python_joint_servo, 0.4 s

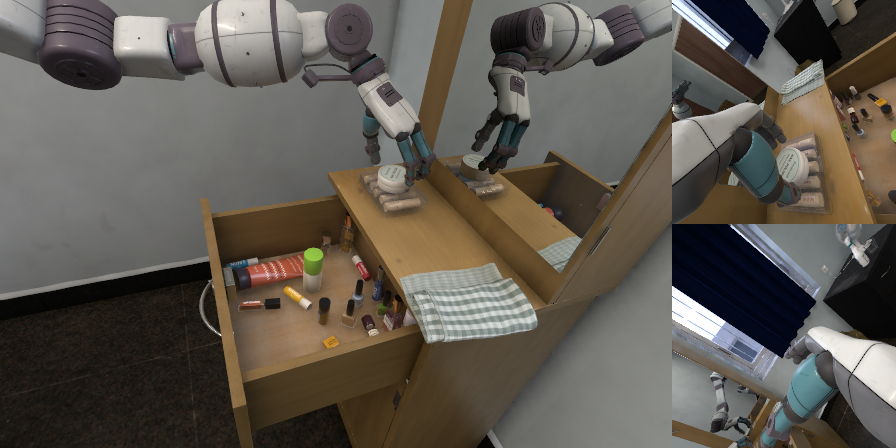R joints 62 41 -25 112 -108 39 -102, 771 -79 581, 8 99 -11, 99 -9 -9, 119, tips 21 -14 152, 30 130 154, 6 130 155. L joints 60 50 2 54 63 -64 -61, 777 787 253, 14 21 -97, -91 40 -5, 76, tips 22 -10 153, 30 -106 155, 6 -106 155. Torso joints 452. Camera 920 136 630, -28 72 -63, 91 42 8
right.servo_j([1.082, 0.713, -0.445, 1.950, -1.890, 0.686, -1.776])
right.gripper.move(0.119)
right.move_thumb(0.021, -0.014, 0.152)
right.move_index(0.030, 0.130, 0.154)
right.move_middle(0.006, 0.130, 0.155)
left.servo_j([1.039, 0.866, 0.038, 0.939, 1.108, -1.120, -1.056])
left.gripper.move(0.076)
left.move_thumb(0.022, -0.010, 0.153)
left.move_index(0.030, -0.106, 0.155)
left.move_middle(0.006, -0.106, 0.155)
torso.move(0.452)

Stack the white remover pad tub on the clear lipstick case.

right.servo_j([1.082, 0.713, -0.445, 1.949, -1.891, 0.686, -1.776])
left.servo_j([0.728, 0.879, 0.215, 1.345, 1.001, -1.011, -0.628])
